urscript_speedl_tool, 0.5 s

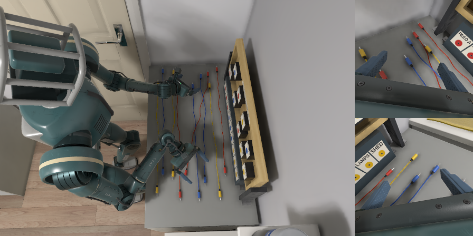R 61 1081 264, 62 61 -49, -63 1 -78, 110. L 32 1081 714, 55 60 58, 72 0 -69, 110. Base. Camera 1173, -2 90 43, 100 3 0

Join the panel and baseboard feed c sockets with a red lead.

speedl(in_tool([0.000, 0.000, 0.000, 0.00, 0.00, 0.00]), a=5) # right
rq_move(0) # right
speedl(in_tool([0.000, 0.000, 0.000, 0.00, 0.00, 0.00]), a=5) # left
rq_move(0) # left
set_base([0.019, -0.007, 0.017])
